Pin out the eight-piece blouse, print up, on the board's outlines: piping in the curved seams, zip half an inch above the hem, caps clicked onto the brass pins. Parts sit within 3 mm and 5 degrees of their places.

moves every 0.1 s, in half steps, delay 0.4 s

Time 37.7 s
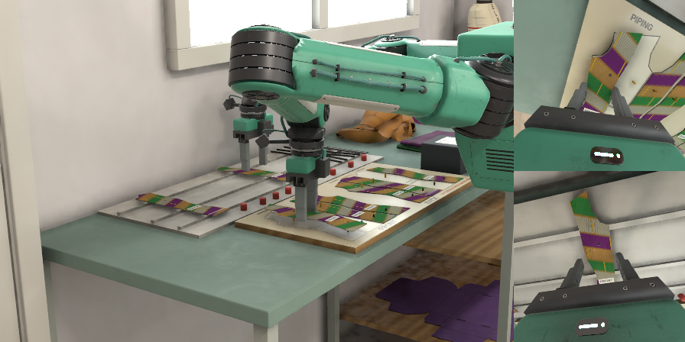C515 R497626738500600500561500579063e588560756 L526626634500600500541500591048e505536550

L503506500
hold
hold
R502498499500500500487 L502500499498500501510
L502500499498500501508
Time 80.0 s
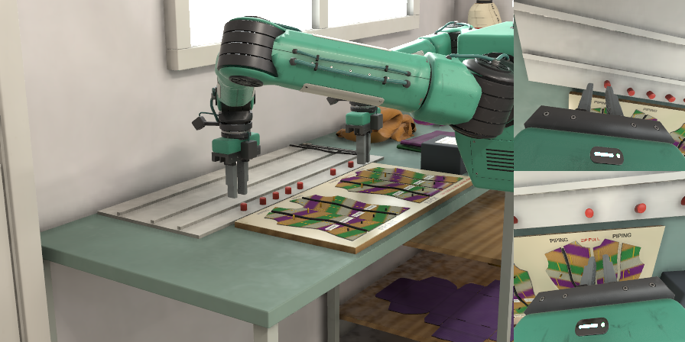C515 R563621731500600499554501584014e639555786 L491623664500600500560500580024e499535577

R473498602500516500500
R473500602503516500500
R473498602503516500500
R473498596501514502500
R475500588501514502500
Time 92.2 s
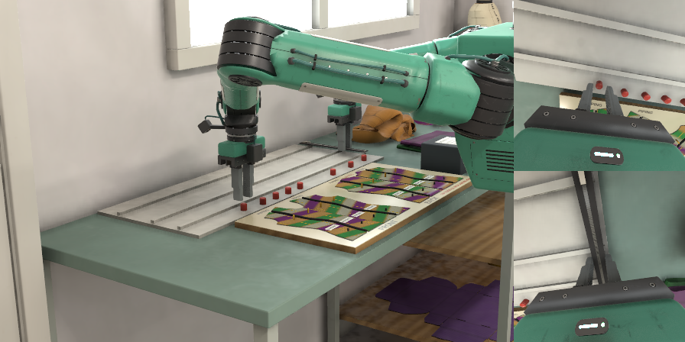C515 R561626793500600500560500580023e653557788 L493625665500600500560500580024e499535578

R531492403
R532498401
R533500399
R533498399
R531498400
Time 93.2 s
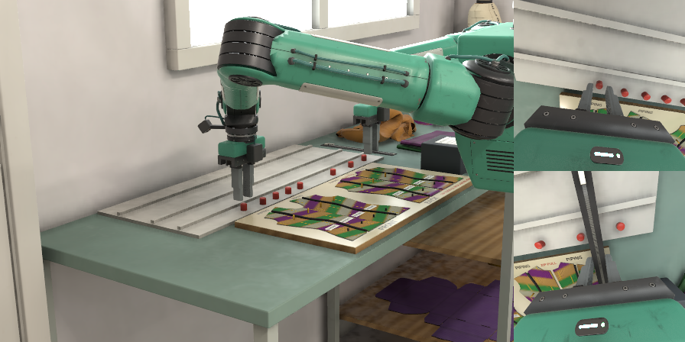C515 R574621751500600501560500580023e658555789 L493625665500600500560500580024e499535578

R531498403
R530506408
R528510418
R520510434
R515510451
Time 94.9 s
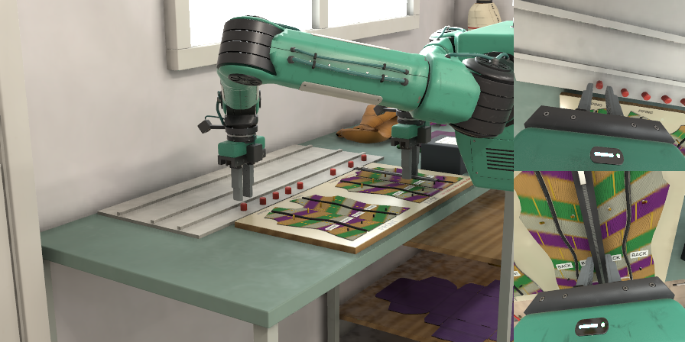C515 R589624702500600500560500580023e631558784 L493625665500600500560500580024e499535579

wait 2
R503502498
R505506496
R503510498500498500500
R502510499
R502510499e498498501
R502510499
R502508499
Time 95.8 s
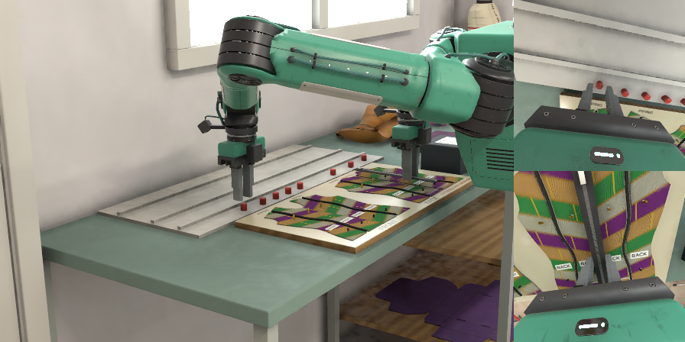C515 R590625702500600500560500580023e631558784 L493625665500600500560500580024e499535579

R502506499
L502498499
hold
hold
R502500499500500500510
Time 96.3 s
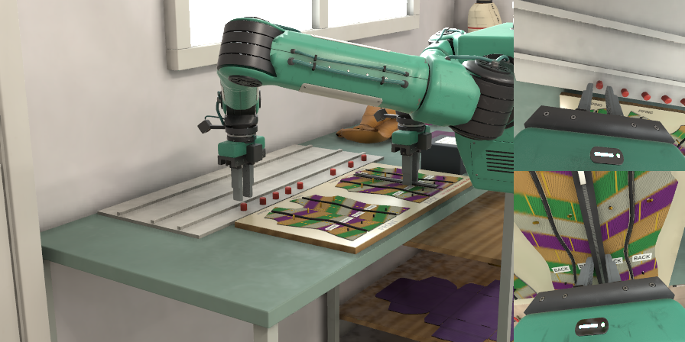C515 R590629702500600500560500580023e630559784 L493625665500600500560500580024e499535578

R502500499500500500508
hold
hold
R500494500
R498484501
R490474500
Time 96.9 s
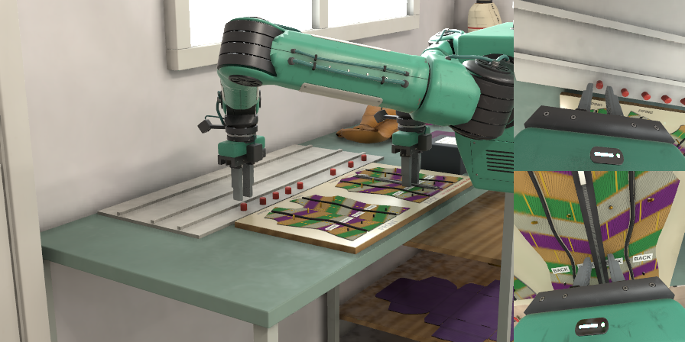C515 R590629702500600500560500580031e630559784 L493625665500600500560500580024e499535578

R474470500
R450472501500500500493
R428476502
R410484504
R400492504
R395498505e445496474
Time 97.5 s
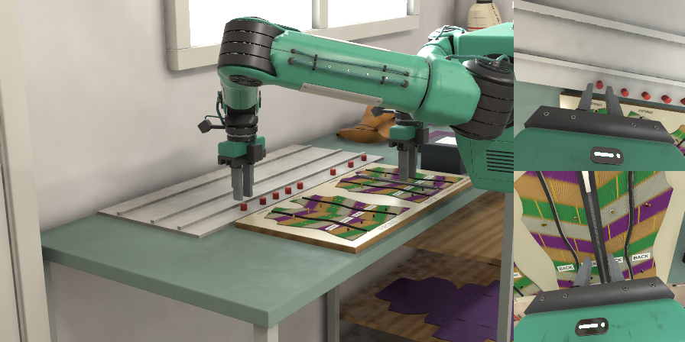C515 R587624702500600500560500580031e629557783 L493625665500600500560500580024e499535578

R395500505
R394498506501502502500
R394498506
R398500506
R407504504
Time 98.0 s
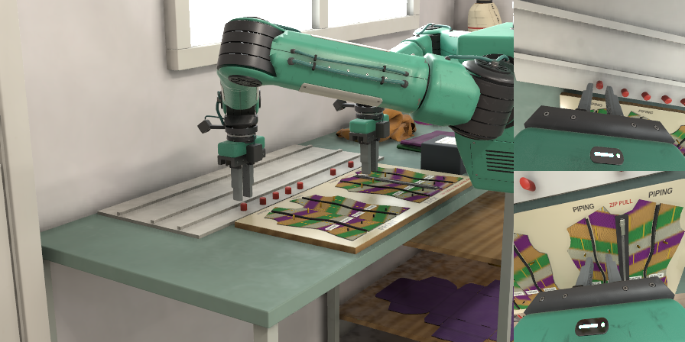C515 R560621704501600500560500580024e613555776 L493625665500600500560500580024e500535578

R422506504
R441510502
R461510502
R477508503
R488504501
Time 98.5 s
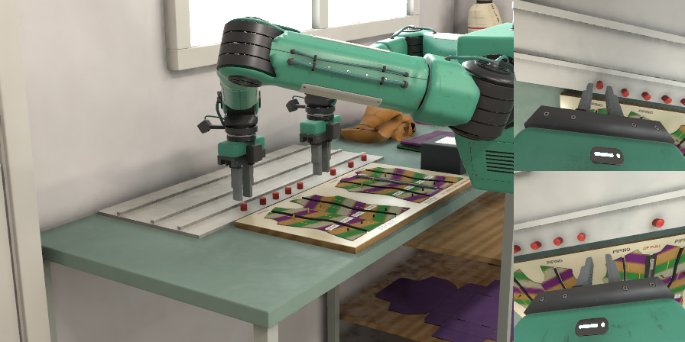C515 R533622705501600500561499580024e599556766 L493625665500600500560500580024e500535578

hold
hold
hold
hold
hold
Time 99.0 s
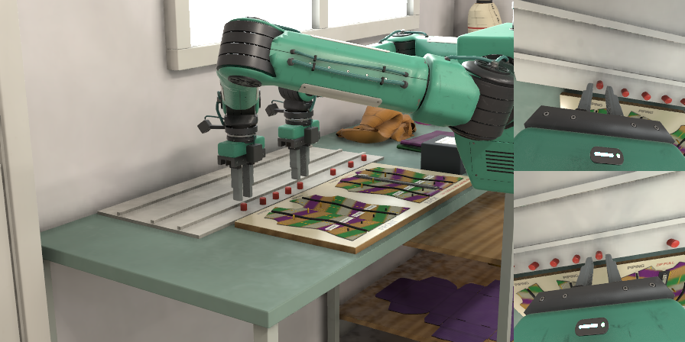C515 R524624706501600500561499580024e596558763 L493625665500600500560500580024e500535578

R503498500
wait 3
R503512500 L502512499
R504526502 L502526499
R504526502 L503526500
R503518500 L503516500
R503508500 L503508500
hold
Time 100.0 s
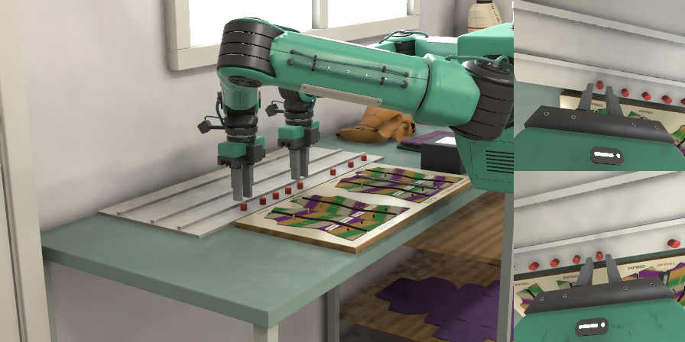C515 R524625706500600500560500580024e596558763 L493626665500600500560500580024e499536578

hold
R502498499498500501485 L502496499500500500485
hold
hold
hold
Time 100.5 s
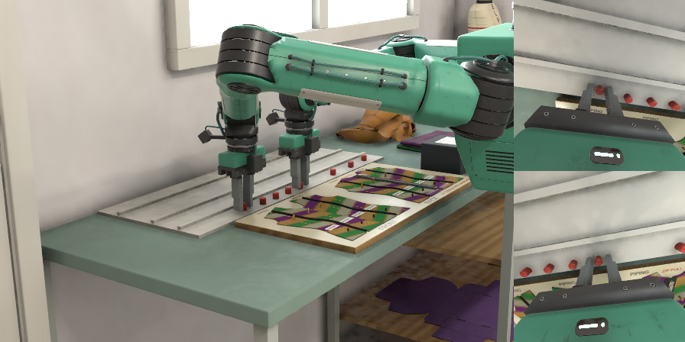C515 R525629706500600500560499580024e596561763 L493631665500600500560500580024e499538579

R503496500500500500494 L503496500501500502495
R504488499500500500504e500490500 L503488500
R509478498 L505478496
R519470495 L516470488
R534468491 L527470476
R554470488 L540470464
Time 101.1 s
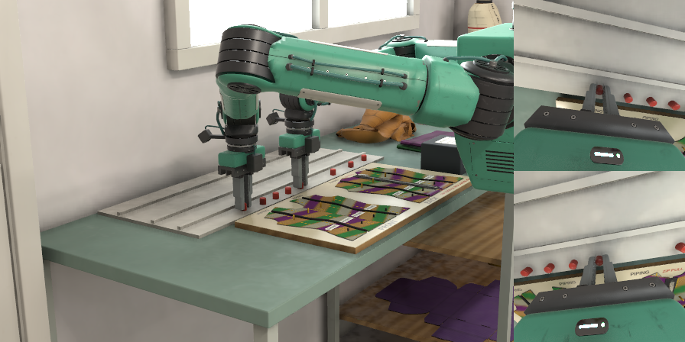C515 R525629706500600500561500580014e596560764 L493630665500600500560500580014e499537579

R572474485 L553474451e510482457
R584478481 L566478444e512482450
R590484479 L567480440e512488447
R587490481 L563488441e512492453
R575496482 L556496449
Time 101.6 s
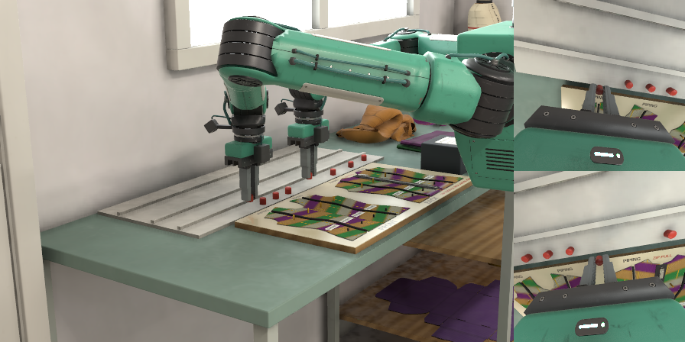C515 R532622704500600500561500580014e600556767 L498624660499600501560500580014e500534573

R560500486 L547500459
R545500490 L534500469
R531498494 L522500480
R518498497 L514498489
hold
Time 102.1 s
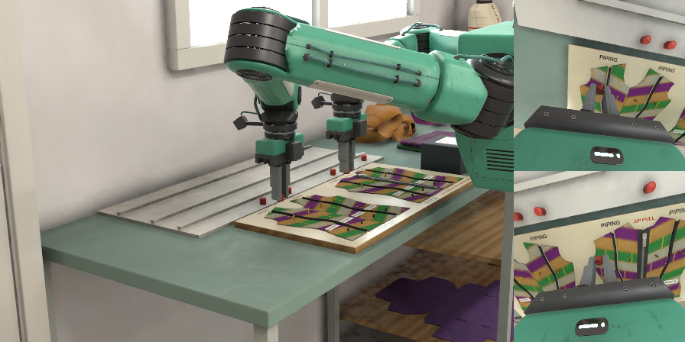C515 R555619699500600500561500580014e610554774 L515620644499600500560500580014e504531557

hold
hold
hold
hold
L503498500
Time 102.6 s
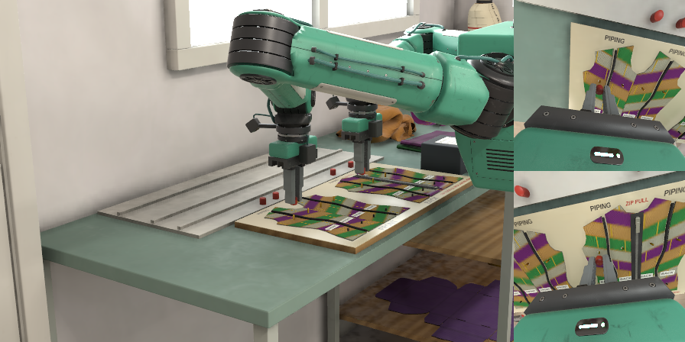C515 R560619698500600500561500580014e611554774 L519620640500600500560500580014e505531554

hold
hold
L503498500
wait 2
R504514499 L503514500
R504528499 L503528500
R503528500 L503528500
R503518500 L501518502
R502512499e496504498 L502512499
R502512499e496500498 L502510499
R503512500e497504500 L503512500
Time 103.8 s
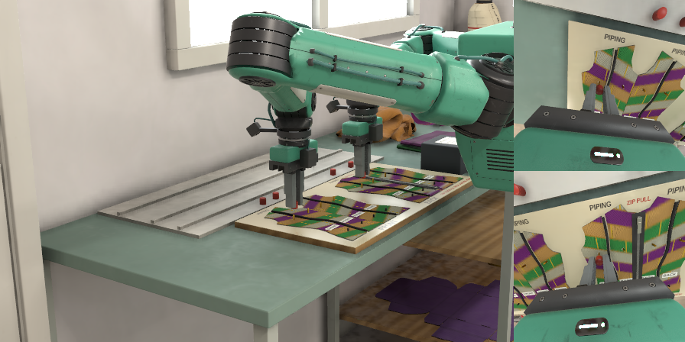C515 R561623698500600500561500580014e611557774 L520624640500600500560500580014e503533556

R503510500 L503510500
L503504500e497514500
L503500500
hold
hold
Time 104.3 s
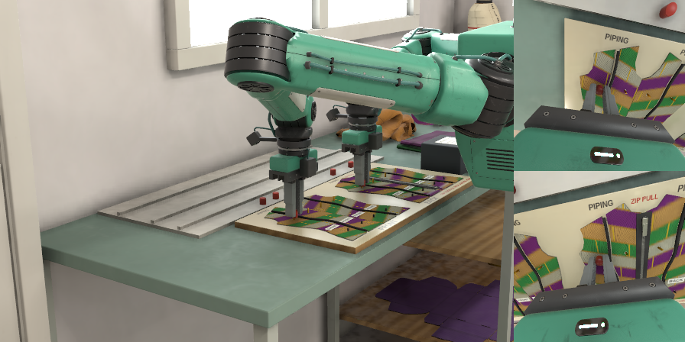C515 R560627698500600500560500580014e610558774 L520627640500600500560500580014e503534557

R503500500500500500510 L503500500500500500511
hold
hold
hold
R502490499 L502490499
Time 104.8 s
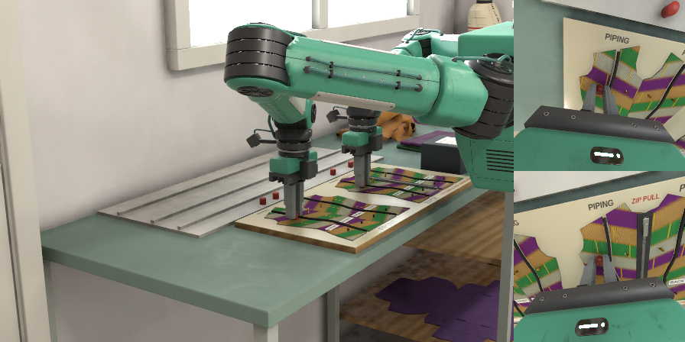C515 R560627698500600500561500580014e610558774 L520628640500600500560500580014e503536556

R500476500 L502474499
R501472502500500500476 L502472499500500500475
R503484500 L503484500
hold
hold
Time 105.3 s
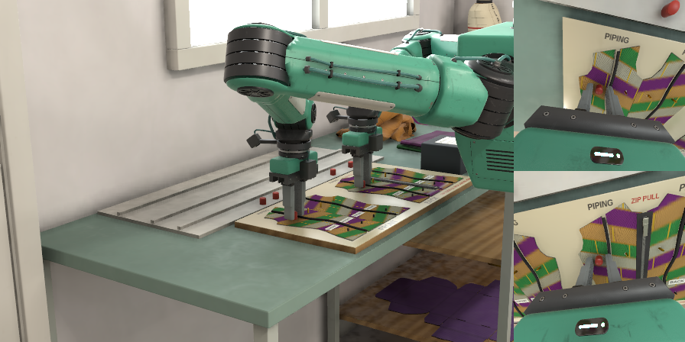C515 R561626698500600500561500580024e610557774 L520627640500600500560500580025e503535555

R502504499 L502504499
R503514500 L502514499
R503522500 L503522500
R503528500 L501528502
R503534500 L501534502
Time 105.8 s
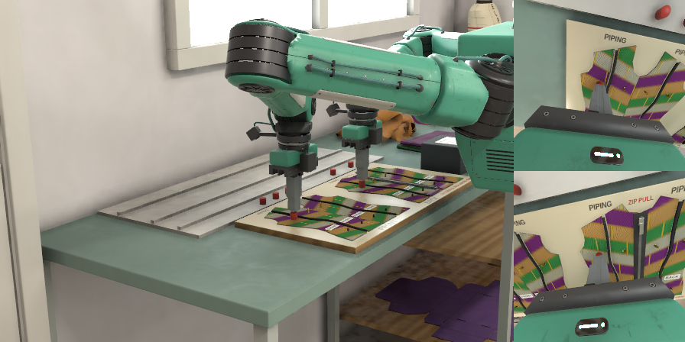C515 R560623698500600500561500580000e611556774 L520624640500600500560500580000e503535555

R501538502 L500538500
R501540502 L500540500
hold
hold
hold
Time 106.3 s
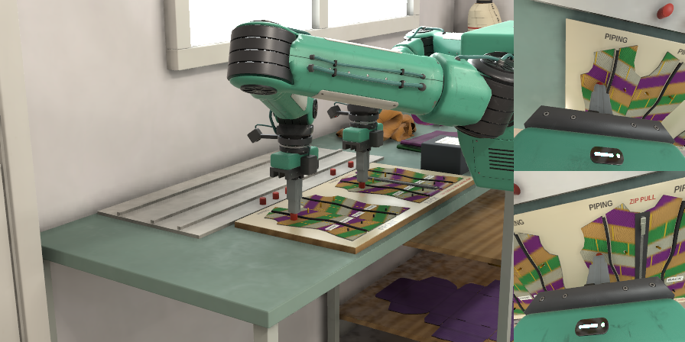C515 R561625697499600500561501580000e610557774 L520626640499600500560500580000e503536556

hold
R503514500 L501516502e498500504
R501492504500500497525 L500492503500500497525e503490500
R497480515 L495480516
R492474532 L490472530
R486480554 L484474548
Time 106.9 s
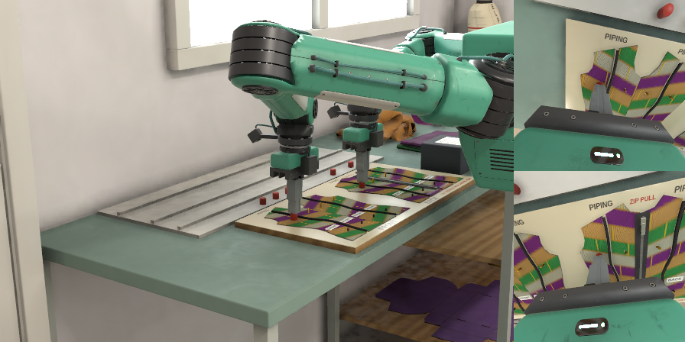C515 R561625697499600500560501580000e610557774 L520626640499600500560501580000e503535556

R479492572 L473486566
R472500588 L464496581
R468502596 L462500588e489500587
R468502593 L464506584e492504587
R472504582 L468510573e494510578
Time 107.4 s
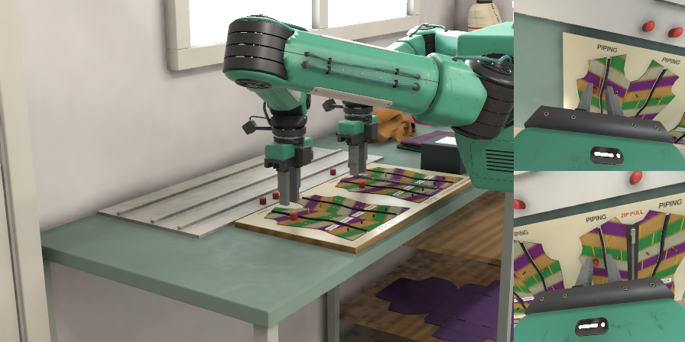C515 R558621704500600500560500580025e615555777 L517621646500600500560500580025e502533560

R479508564 L474512558
R486510547 L480512543
R491508527 L488510527
R494506515 L494506515
R499504506
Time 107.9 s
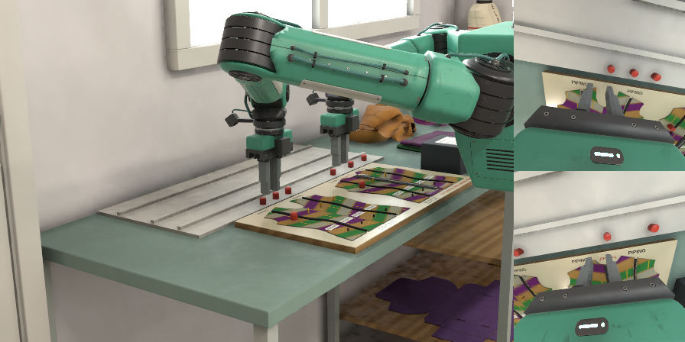C515 R550621728500600500560500580025e624555781 L507622668500600500560500580025e500533581

L500500500
hold
hold
hold
hold
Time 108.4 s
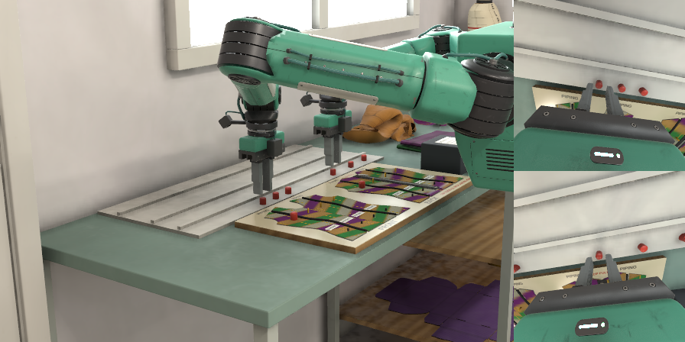C515 R547624736500600500560500580025e626557782 L504625676500600500560500580025e499536588

R499498498
R498498497 L500500497
hold
R502500499
hold
R502502499 L502500499
R500512497 L502512499
R500524497 L500526497
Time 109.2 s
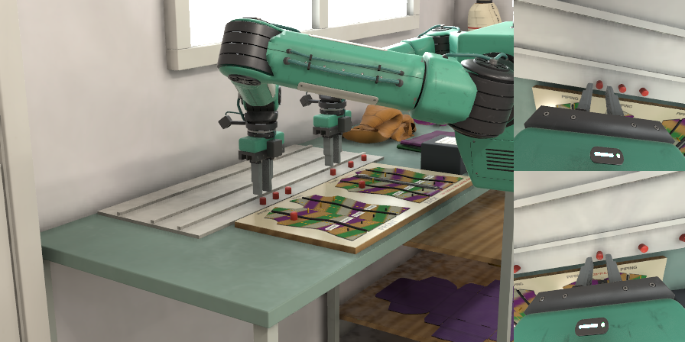C515 R547624736500600500560500580025e626557782 L503625675500600500560500580025e499536588

R500526497 L500526497
R502520499e497502500 L502518496
Re496500498 L503508498
R502500499
hold
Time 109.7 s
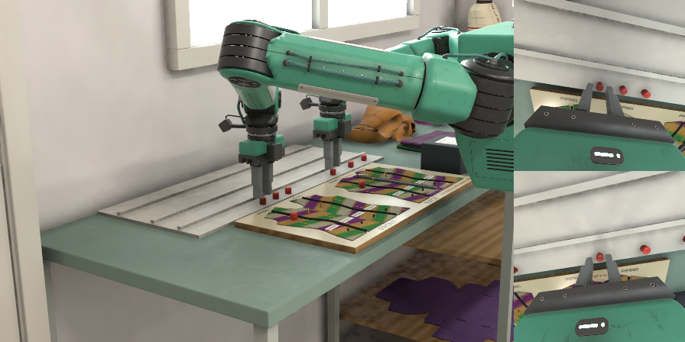C515 R547627736500600500560500580025e626558782 L503628675500600500560500580025e499538588

R502500499500500500484 L500500500500500500484
hold
L502498499
R502498499
R502496499 L502496499
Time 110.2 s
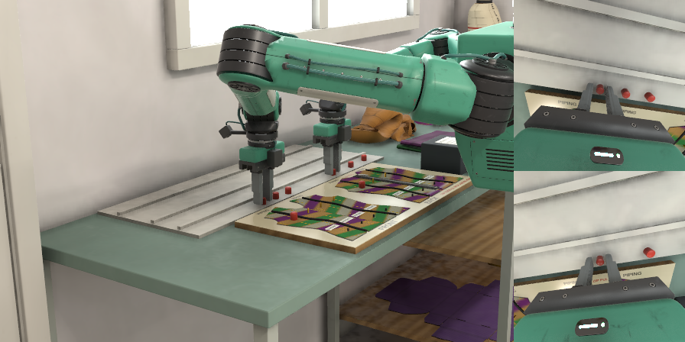C515 R547629735500600500560500580025e625559782 L504630675500600500560500580025e499539588

R503488498500500500495 L503488498500500500495
R505478494 L505478494
R512470486 L513470487
R520468474 L523468477e504478482
R532470460 L536472465e505476474
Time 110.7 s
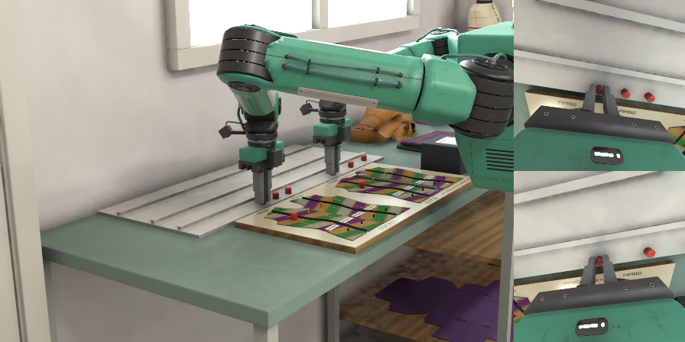C515 R547629735500600500560500580014e625559782 L504630675500600500560500580014e499539589

R542474447 L547474453
R552480437 L557478443
R554484433 L560482441
R551490435 L557490443e505488458
R546496442 L552496450e506490468
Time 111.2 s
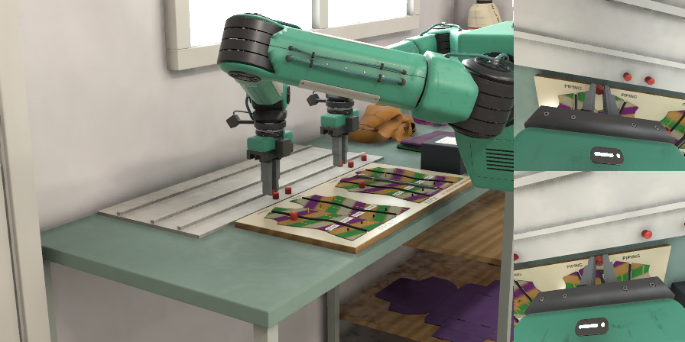C515 R552622729500600500560500580014e626555782 L509623669500600500560500580014e500534583

R537498453 L542498460
R529498465 L531498468
R518498478e492496496 L520500480
R511500489e496494498 L511500489
R506500495
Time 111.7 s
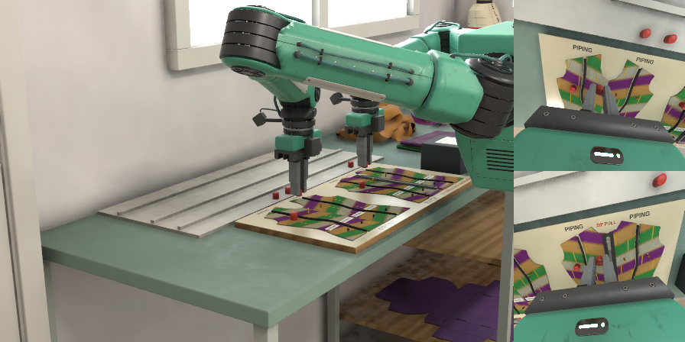C515 R566619711500600500560500580014e625554781 L525620654500600500560500580014e501530570

hold
R502498499 L503498500
hold
hold
hold
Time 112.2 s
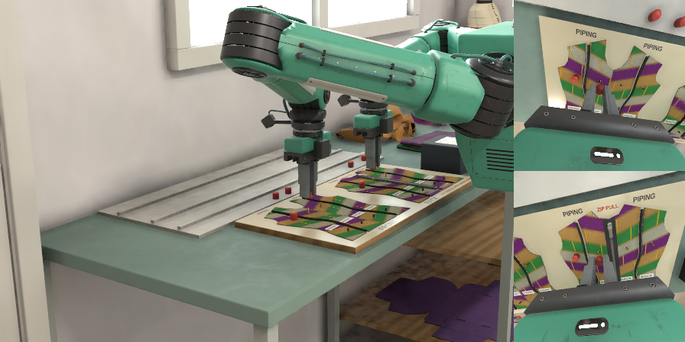C515 R568619708500600500560500580014e624553781 L527620651500600500560500580014e502530568

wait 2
R502514499 L502514499
R502528499 L502528499
R502528499 L502528499
R502518499 L502518499
R503512498 L502512499
R502510499 L502512499
R502512499 L502510499
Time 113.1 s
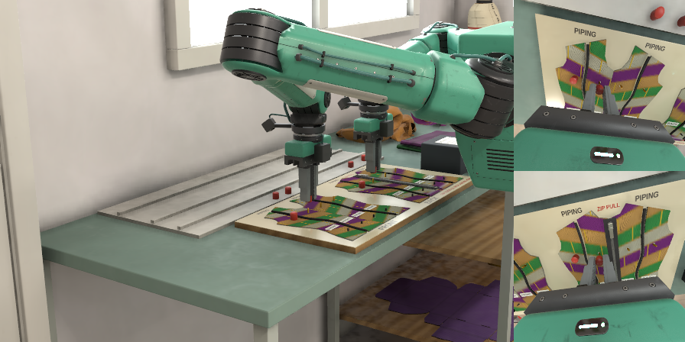C515 R568622708500600500560500580014e624555781 L528623651500600500560500580014e501532569

R502510499 L502508499
R502504499 L502504499
hold
hold
R502500499500500500510 L502500499500500500510
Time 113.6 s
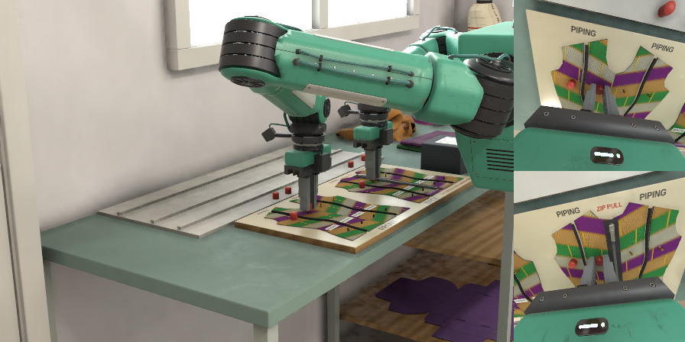C515 R568627708500600500560500580014e623558781 L528628651500600500560500580014e500535570

hold
R502500499
hold
R502490499 L503490500
R502476499 L503474500e504482499
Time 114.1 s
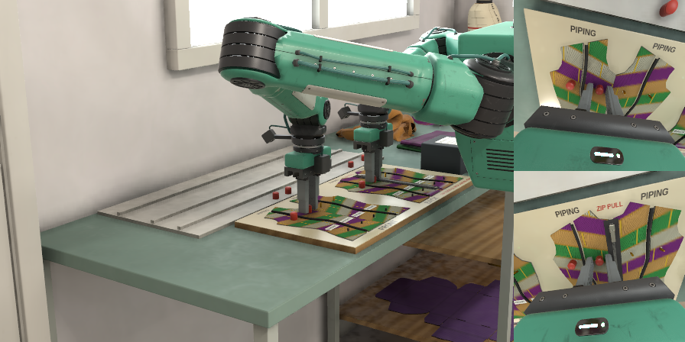C515 R568627708500600500560500580024e623558781 L528628651500600500560500580024e500535570

R502472499500500500476 L502472499500500500476
L502484499
hold
hold
R503504500 L501504502
R503514500 L503514500
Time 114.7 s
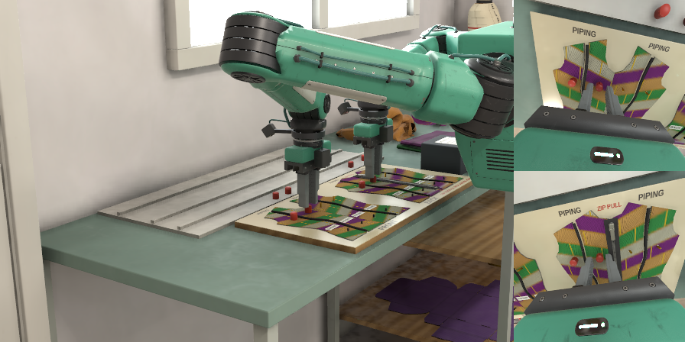C515 R568624708500600500560500580022e623556781 L528625651500600500560500580017e501532569

R502522499 L502522499
R502528499 L502528499
R500534500 L500534497
R500538500499500498500 L500538497
R500540500 L500540497
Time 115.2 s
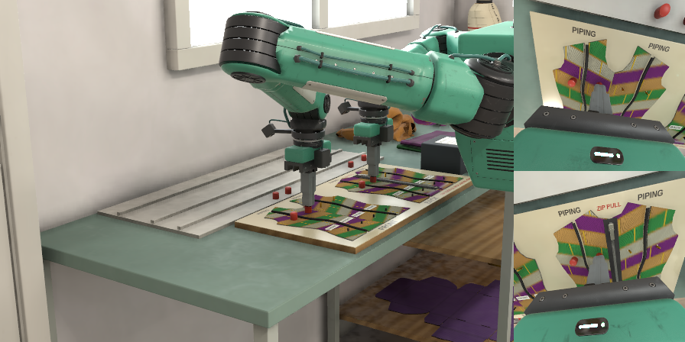C515 R569625708500600500560500580000e624557781 L528625651500600500560500580000e501533570

hold
hold
hold
hold
R500516500 L500516497
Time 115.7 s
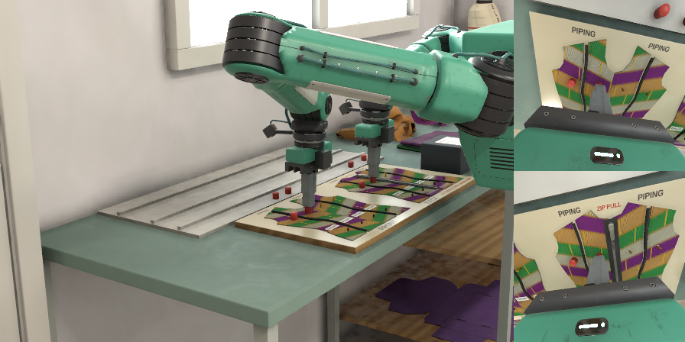C515 R569625708499600501560500580000e623557781 L528626651499600501560500580000e500534570

R501494502498500497525 L500494500499500498525
R502480516 L494480512
R503474533 L491472527500500500500e502480522
R507480555e548482516 L483474546e499482541
R508492575 L472484565e496494556
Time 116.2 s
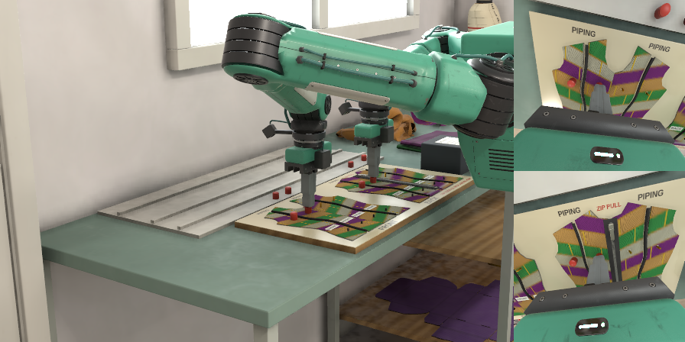C515 R569625708500600500560500580000e623557781 L528626651500600500560500580000e500534570

R505498592 L463496579e494506568
R504500600 L459502585e496510574
R505500605 L461508581e499514574
R507500604 L465510573
R507500604 L473512556
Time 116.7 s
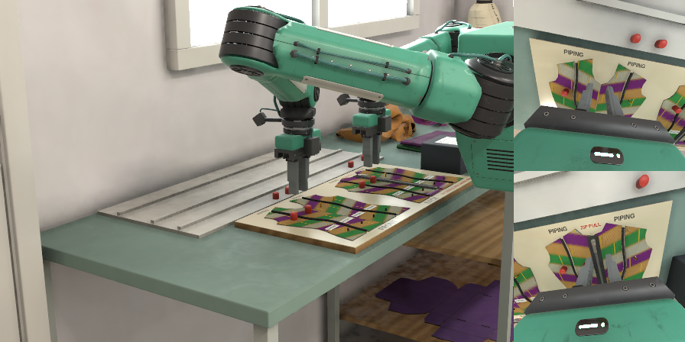C515 R569621722500600500560500580025e634554785 L522621663500600500560500580025e501531577

R506500602 L479512542
R505502595 L487510525
R504504583 L493506513
R503508566 L498504504
R502510549e507498499
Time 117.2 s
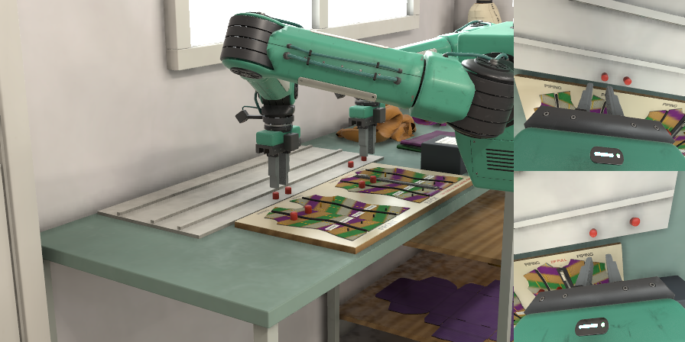C515 R570621751500600499560501580025e653555788 L512623682500600500560500580025e500534595

R502508529
R502504516 L500498497
hold
hold
R500500497
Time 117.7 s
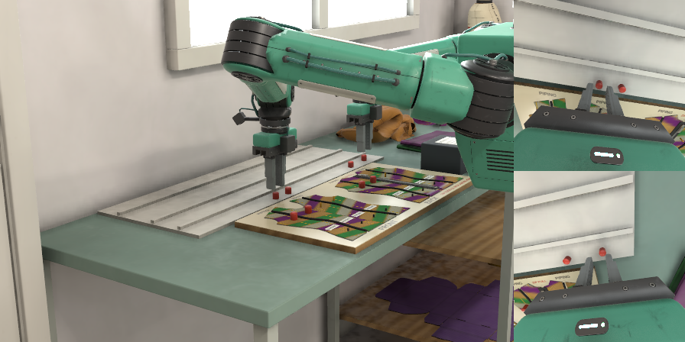C515 R571623769500600499560501580025e661556789 L511625685500600500560500580025e500536598

hold
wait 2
R500512497 L500514497
R500526497 L500526497e497514510
R499526498 L502528499e499512511
R499516498501500502500 L502518499
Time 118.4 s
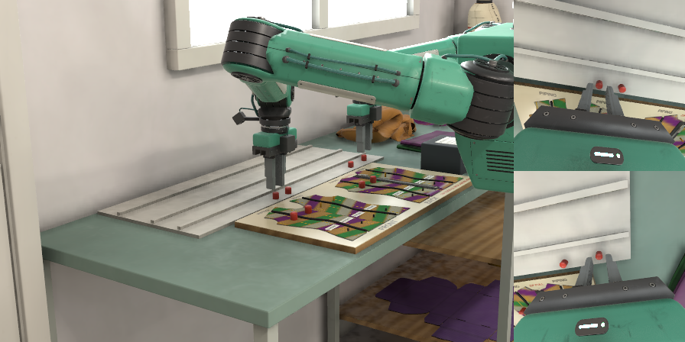C515 R571624771500600499560500580025e661556789 L511625685500600500560500580025e500536598

R502508496 L500510497
hold
hold
R499498498500500500484 L502498499500500500484
hold
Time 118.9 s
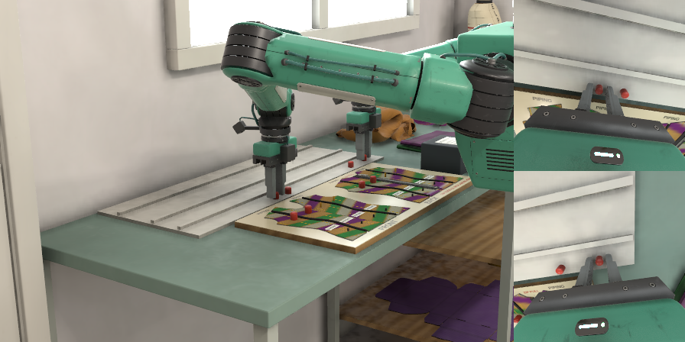C515 R571629771500600500560500580025e661557789 L511630685500600500560500580025e500539600

hold
hold
R503496498 L500496497500500500495
R502488496502500499495 L502488496
R502476493 L505478494
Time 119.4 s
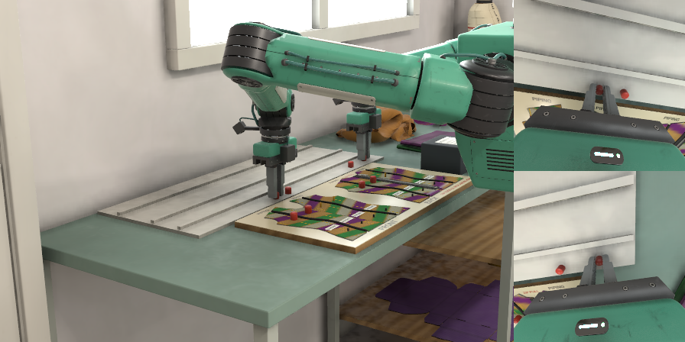C515 R571629771500600500560500580014e661557789 L511630685500600500560500580014e500539600

R507470479 L512472486
R513468462 L522470476
R522470440 L536470462
R530472421 L548474450e501474462
R535478407 L554478443e502474460
R537484401 L559482439e502480460
